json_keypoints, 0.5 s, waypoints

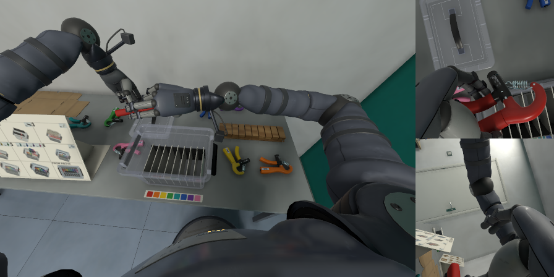R 437 76 354, 48 74 -47, -46 67 58, 75, tips 15 2 124, 24 92 126, 7 92 125, -10 40 66, -21 39 60. L 555 135 282, -64 -20 -74, -76 5 65, 52, tips 14 -12 124, 24 -80 126, 6 -79 125, -10 -43 56, -22 -42 51. Base. Camera 122 -17 622, 57 -14 -81, -24 -97 0
{"right": {"points": [378.7, -12.7, 410.7, 458.3, 44.1, 326.5, 414.7, 107.8, 381.8], "thumb": [15.2, 1.9, 124.2], "index": [24.1, 91.7, 125.7], "middle": [6.5, 92.0, 125.5], "ring": [-10.1, 40.4, 66.0], "little": [-21.3, 39.4, 59.7]}, "left": {"points": [632.2, 159.0, 371.1, 527.8, 137.0, 305.5, 582.4, 133.8, 259.0], "thumb": [14.5, -12.5, 124.3], "index": [23.9, -79.7, 125.5], "middle": [6.1, -79.0, 125.5], "ring": [-10.0, -43.0, 55.9], "little": [-22.0, -41.9, 50.8]}, "base": [0.0, 0.0, 0.000]}

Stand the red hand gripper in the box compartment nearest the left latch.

{"right": {"points": [378.6, -12.8, 410.4, 458.2, 43.9, 326.1, 414.6, 107.7, 381.5], "thumb": [15.3, 2.2, 124.9], "index": [24.0, 91.1, 125.7], "middle": [6.5, 92.4, 125.4], "ring": [-10.3, 40.6, 65.7], "little": [-20.6, 39.6, 59.2]}, "left": {"points": [588.3, 188.2, 385.3, 478.0, 185.9, 330.0, 514.0, 170.6, 288.3], "thumb": [15.7, -31.4, 122.1], "index": [23.3, -69.6, 124.4], "middle": [5.8, -70.5, 123.9], "ring": [-10.3, -42.4, 56.1], "little": [-21.6, -41.9, 50.7]}, "base": [-0.1, 0.0, 0.000]}
